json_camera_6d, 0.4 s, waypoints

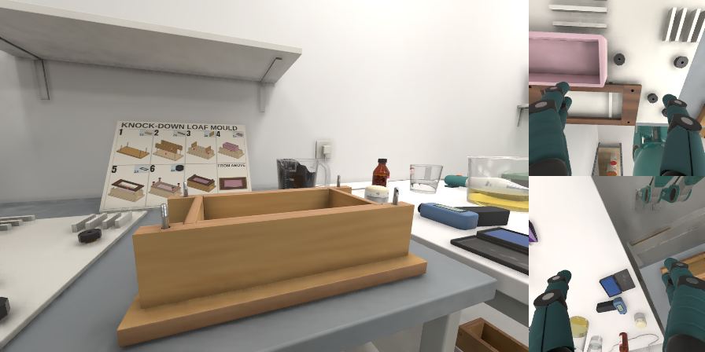R 392 -95 63, 1 99 15, -99 -1 12, 126, tips 0 -75 146, 12 74 147, -12 74 147. L -463 -14 218, 1 99 14, 97 -4 25, 126, tips 0 75 145, 12 -74 147, -12 -74 147. Base. Head 7 9. Camera 172, 0 -99 -15
{"right": {"position": [0.392, -0.095, 0.063], "rotation": [-0.125, 0.152, -0.980, -0.992, -0.012, 0.125], "gripper": 0.126, "thumb": [0.000, -0.075, 0.146], "index": [0.012, 0.074, 0.147], "middle": [-0.012, 0.074, 0.147]}, "left": {"position": [-0.463, -0.014, 0.218], "rotation": [-0.252, -0.133, 0.959, 0.968, -0.040, 0.249], "gripper": 0.126, "thumb": [0.000, 0.075, 0.145], "index": [0.012, -0.074, 0.147], "middle": [-0.012, -0.074, 0.147]}, "base": [0.000, 0.000, 0.000], "head": [0.116, 0.150]}

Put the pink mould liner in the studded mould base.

{"right": {"position": [0.392, -0.095, 0.062], "rotation": [-0.125, 0.153, -0.980, -0.992, -0.012, 0.125], "gripper": 0.126, "thumb": [0.000, -0.075, 0.146], "index": [0.012, 0.074, 0.147], "middle": [-0.012, 0.074, 0.147]}, "left": {"position": [-0.568, -0.013, 0.217], "rotation": [-0.261, -0.140, 0.955, 0.965, -0.039, 0.258], "gripper": 0.126, "thumb": [0.000, 0.075, 0.145], "index": [0.012, -0.074, 0.146], "middle": [-0.012, -0.074, 0.146]}, "base": [0.000, 0.000, 0.000], "head": [0.114, 0.150]}
